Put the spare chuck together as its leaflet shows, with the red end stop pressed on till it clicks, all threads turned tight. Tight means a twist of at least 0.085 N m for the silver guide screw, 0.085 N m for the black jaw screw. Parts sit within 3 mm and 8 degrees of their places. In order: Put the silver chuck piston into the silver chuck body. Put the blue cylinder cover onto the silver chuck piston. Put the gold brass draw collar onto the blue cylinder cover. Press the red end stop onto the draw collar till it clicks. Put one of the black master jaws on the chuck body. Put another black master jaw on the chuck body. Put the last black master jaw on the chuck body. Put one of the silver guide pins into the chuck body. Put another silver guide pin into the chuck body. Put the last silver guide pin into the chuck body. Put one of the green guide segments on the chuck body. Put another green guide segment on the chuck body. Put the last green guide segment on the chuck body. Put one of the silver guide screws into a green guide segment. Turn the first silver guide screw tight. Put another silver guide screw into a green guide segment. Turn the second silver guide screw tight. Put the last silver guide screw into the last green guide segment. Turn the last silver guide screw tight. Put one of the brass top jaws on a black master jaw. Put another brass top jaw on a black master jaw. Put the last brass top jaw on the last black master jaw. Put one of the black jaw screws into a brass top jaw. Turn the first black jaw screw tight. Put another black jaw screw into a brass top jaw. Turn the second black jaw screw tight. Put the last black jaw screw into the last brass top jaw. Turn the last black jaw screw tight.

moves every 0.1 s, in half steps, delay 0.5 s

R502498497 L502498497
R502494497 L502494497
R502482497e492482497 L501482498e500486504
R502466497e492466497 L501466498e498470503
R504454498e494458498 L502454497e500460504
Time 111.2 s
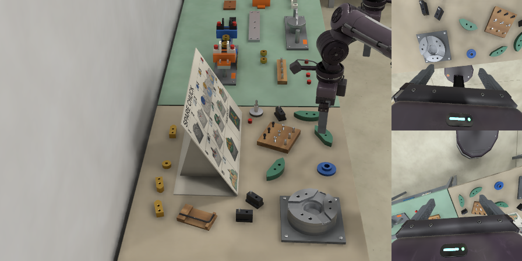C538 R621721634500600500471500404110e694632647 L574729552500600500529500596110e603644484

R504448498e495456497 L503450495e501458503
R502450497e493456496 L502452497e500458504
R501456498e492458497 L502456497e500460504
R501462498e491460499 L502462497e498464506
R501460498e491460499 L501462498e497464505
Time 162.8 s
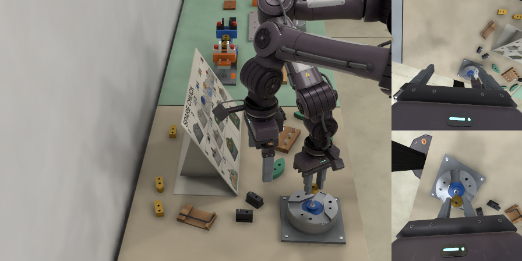C538 R565765521500600500411500454028e544662583 L525704482500600500483500599110e581619434

hold
hold
hold
hold
R500500500
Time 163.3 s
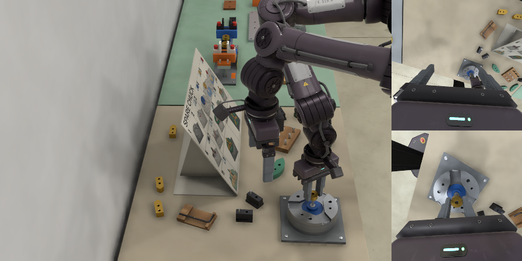C538 R565771521500600500411500454028e545665582 L525704482500600500483500599110e581619435

hold
hold
hold
hold
R504500498
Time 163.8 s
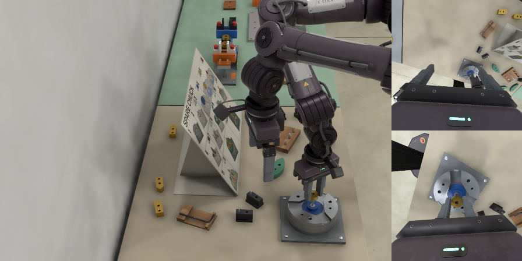C538 R564771521500600500411500454028e545665582 L525704482500600500483500599110e581619435

R506502494
R505504496
R504506498
R504508500
R503508502
R502508501
R502508501
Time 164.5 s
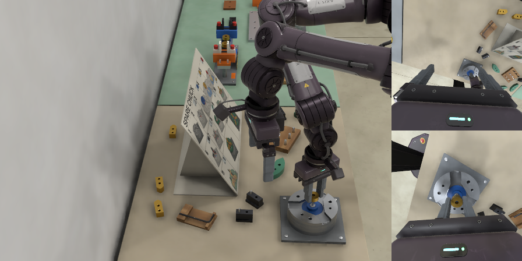C538 R565771520500600500411500454028e545666581 L525704482500600500483500599110e581619435

R502508501
R502508501
R503508499
R503508499
R502508501
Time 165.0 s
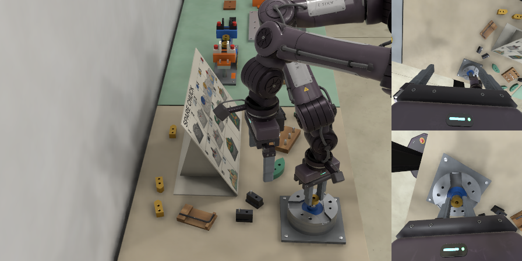C538 R565774520500600500411500454028e545667580 L525704482500600500483500599110e581619435

R502508501
R502506501
hold
hold
R502498501
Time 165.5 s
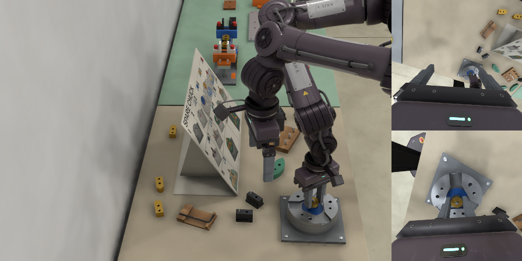C538 R565777520500600500411500454028e545669580 L525704482500600500483500599110e581619435

hold
hold
hold
R502500501500500500511
hold
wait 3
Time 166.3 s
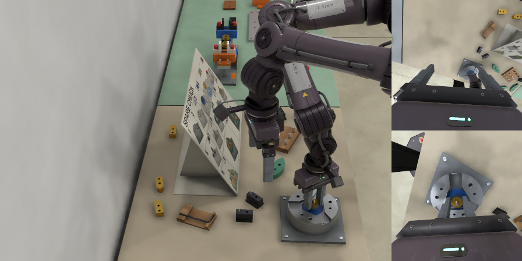C538 R565777520500600500411500454028e545669580 L525704482500600500483500599110e581619435

R503498499
R503496499
R502492501
R503486502
R503474502
R501466506500502500500
R496466517500506500500
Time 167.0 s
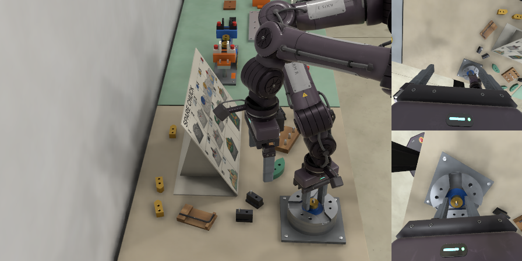C538 R565777520500600500411500454039e545669580 L525704482500600500483500599110e581619435

R491470537500512500493
R484482559500518500500
R478492576500524500500
R475502591500528500500
R473506599500532500500
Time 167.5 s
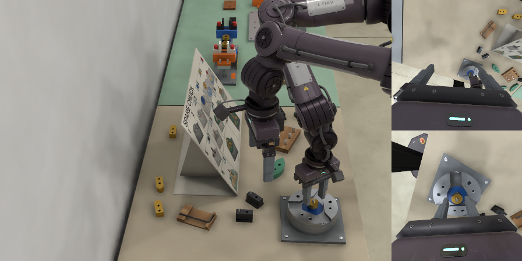C538 R565771521500600500411500455039e545665583 L525704482500600500483500599110e581619435

R471506600500532500500
R471508600500532500500
R473508599500532500500
R472506596500532500500
R471506598502532501500e565502572
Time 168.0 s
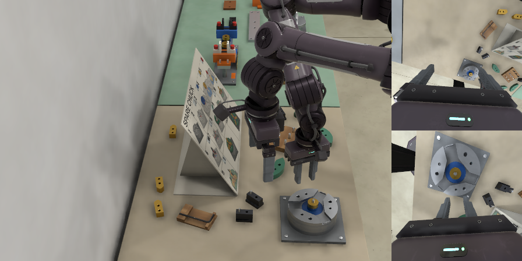C538 R560768538500600500404500472032e548662601 L525704482500600500483500599110e581619435

R471506600502532501500
R473508599501532498500
R472506596500532500500
R471506598502532501500
R471506598502532501500
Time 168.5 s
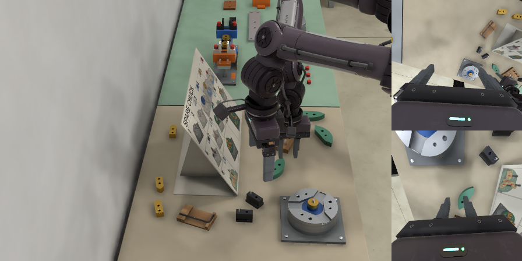C538 R551771569500600499400500507032e569660632 L525704482500600500483500599110e581619435

R472506596500532500500
R471506598500530500500
R471506598502532501500
R472506596502532501500
R475510588500528500500
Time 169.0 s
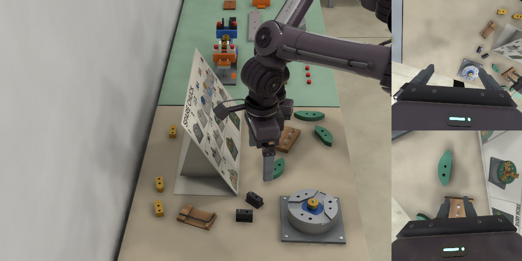C538 R543773597500600500407500537032e585660643 L525704482500600500483500599110e581619434

R479514577500524500500
R485516557502520501500
R491518537502514501500
R496516517
R501512503
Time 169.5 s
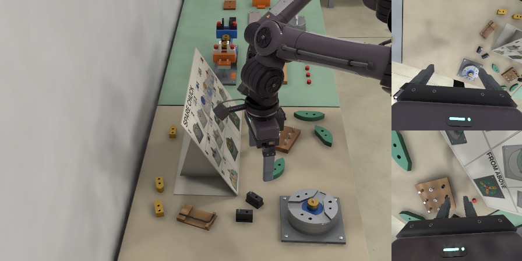C538 R535776625500600499423500564032e591660646 L525704482500600500483500599110e581619434

hold
hold
hold
hold
hold
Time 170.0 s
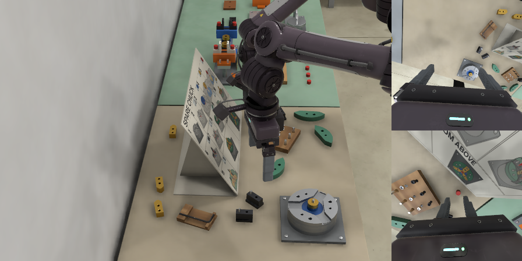C538 R532781637500600500432500573032e588662644 L525704482500600500483500599110e581619434

R502496497
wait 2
R503502499
R503506499
R501514498
R498522499
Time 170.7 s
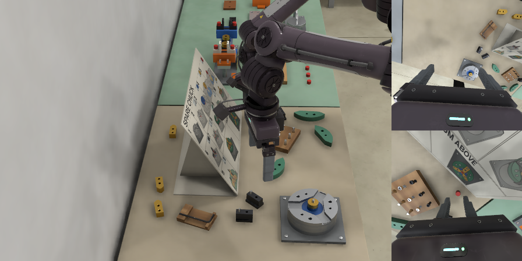C538 R532781637500600500432500573032e588662644 L525704482500600500483500599110e581619434

R498526499
R500528500
R500526500
R501524498
R502516497
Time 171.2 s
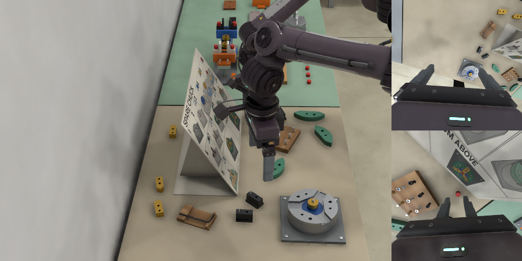C538 R532784637500600500432500573032e586663643 L525704482500600500483500599110e581619434

R503508499
R501502498
hold
hold
R503498499500500500468
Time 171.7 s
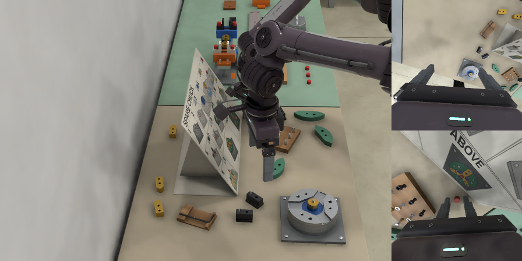C538 R531791637500600500432500573032e582666641 L525704482500600500483500599110e581619434

hold
hold
hold
hold
hold
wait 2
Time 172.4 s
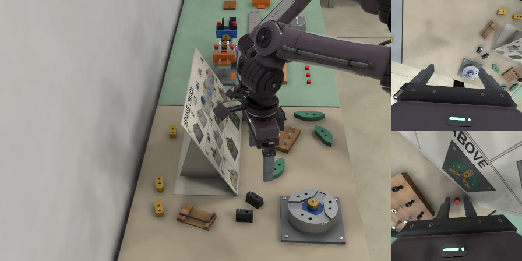C538 R531793637500600500432500573032e582667640 L525704482500600500483500599110e581619434

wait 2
R503490499e505506503 Le500508507
R504482498
R503472495
R503462492
R508458479
R516460460
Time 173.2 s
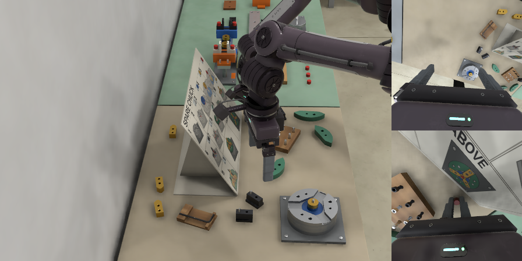C538 R531792637500600500432500573014e582667641 L525704482500600500483500599110e581620434

R521468437
R526476419
R530480408
R534482403
R534484398
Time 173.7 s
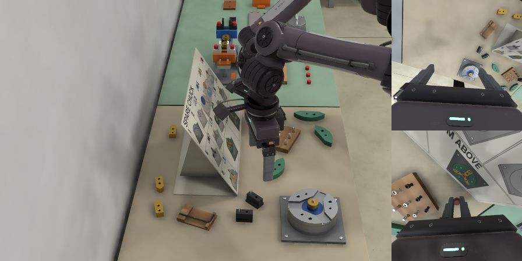C538 R532784634500600500432500573014e588664644 L525704482500600500483500599110e582620435

R534484398
R533484400e459500479
R533484400
R533484400
R535484401
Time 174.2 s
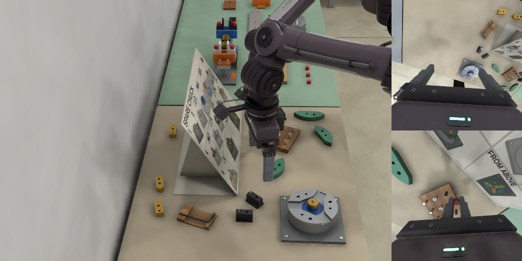C538 R539778610500600500432500573014e587664644 L525704482500600500483500599110e581620435

R533484400
R533484400
R533484400e434510432
R535484401
R533484400
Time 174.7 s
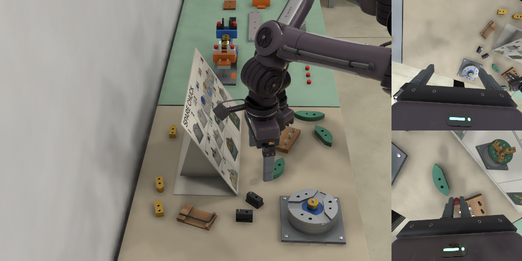C538 R547774582500600500432500573014e575665637 L525704482500600500483500599110e581620435

R533484400
R535484401
R535484401e457508397
R532490409e463494394
R526498422e474490407
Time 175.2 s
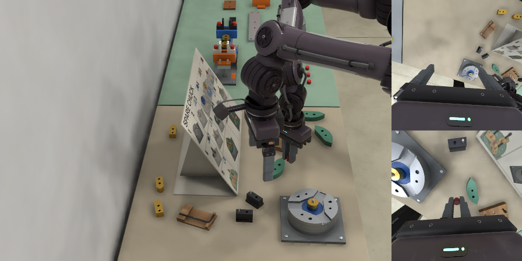C538 R554770557500600500432500573014e561668623 L525704482500600500483500599110e581620435

R519508444
R514516464
R508518484
R504514498
hold
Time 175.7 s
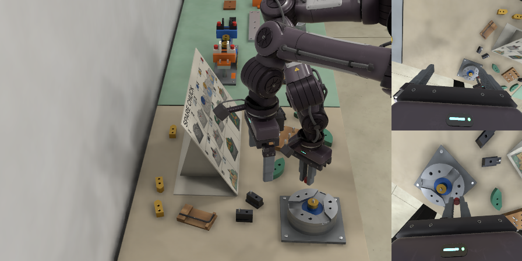C538 R563766527500600500432500573014e546670591 L525704482500600500483500599110e581620435

R502500501
hold
hold
hold
R502500501
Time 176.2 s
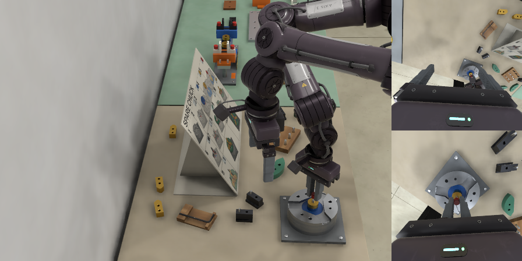C538 R565770520500600500432500573014e546673585 L525704482500600500483500599110e581620435

hold
hold
hold
R502500501
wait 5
R502502501
R502506501
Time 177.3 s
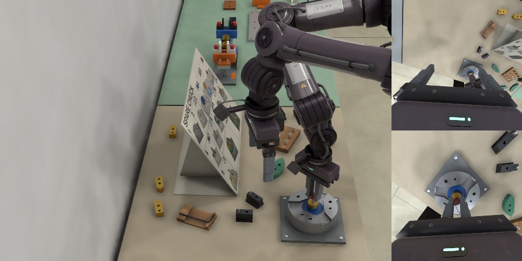C538 R565771521500600500432500573014e546673585 L525704482500600500483500599110e581620435

R502508501
R502508501
R502508501
R502508501
R502508501
R502508501
R502508501
R502508501
